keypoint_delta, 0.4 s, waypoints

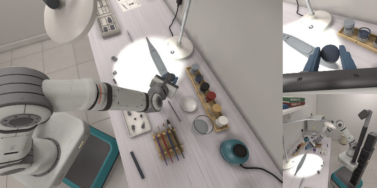R 109 611 368, 46 46 76, 84 7 -54, 39. Camera 718, -5 91 42, 100 6 0

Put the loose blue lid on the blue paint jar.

R675492469465536479406527533
